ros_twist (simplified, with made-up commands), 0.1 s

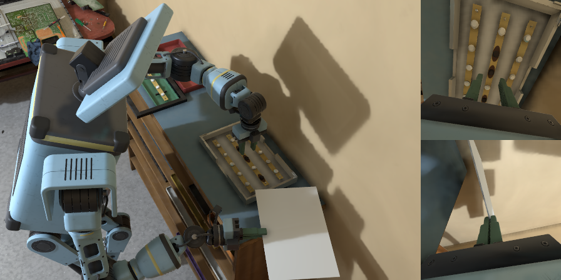R 552 -270 70, 100 -9 3, -3 1 100, 2. L 574 74 69, 0 -1 -100, 94 35 0, 36. Camera 248 -1037 1364, 11 67 -74, 99 -15 2

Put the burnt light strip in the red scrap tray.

right_twist: {linear: {x: 0.000, y: 0.000, z: 0.000}, angular: {x: 0.00, y: 0.00, z: 0.00}}
right_gripper: {position: 0.000}
left_twist: {linear: {x: 0.011, y: 0.001, z: -0.108}, angular: {x: 0.00, y: 0.00, z: 0.00}}
left_gripper: {position: 0.036}
